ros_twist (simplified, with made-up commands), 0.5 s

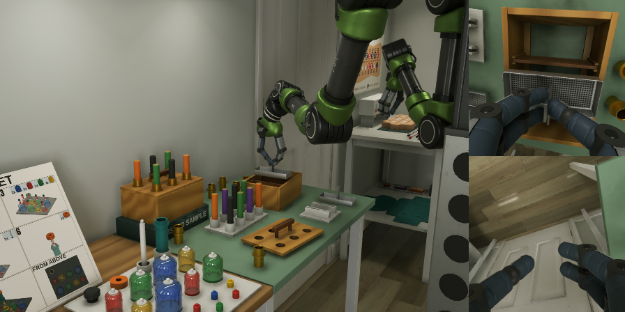R 365 -450 285, 26 -8 -96, 9 99 -6, 25, tips 0 -22 145, 12 20 146, -12 21 147. L 564 -49 137, -11 -4 -99, 96 26 -12, 0, tips 0 8 145, 12 -7 146, -12 -7 147. Base. Camera -458 1144 554, 69 -68 -25, -70 -71 0

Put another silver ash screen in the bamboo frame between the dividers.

right_twist: {linear: {x: 0.000, y: 0.000, z: 0.000}, angular: {x: 0.00, y: 0.00, z: 0.00}}
right_gripper: {position: 0.025}
right_thumb: {thumb_x: 0.000, thumb_y: 0.000, thumb_z: 0.000}
right_index: {index_x: 0.000, index_y: 0.000, index_z: 0.000}
right_middle: {middle_x: 0.000, middle_y: 0.000, middle_z: 0.000}
left_twist: {linear: {x: 0.001, y: -0.001, z: -0.036}, angular: {x: 0.00, y: 0.00, z: 0.00}}
left_gripper: {position: 0.000}
left_thumb: {thumb_x: 0.000, thumb_y: 0.000, thumb_z: 0.000}
left_index: {index_x: 0.000, index_y: 0.000, index_z: 0.000}
left_middle: {middle_x: 0.000, middle_y: 0.004, middle_z: -0.002}
cmd_vel: {linear: {x: 0.000, y: 0.000}, angular: {z: 0.000}}
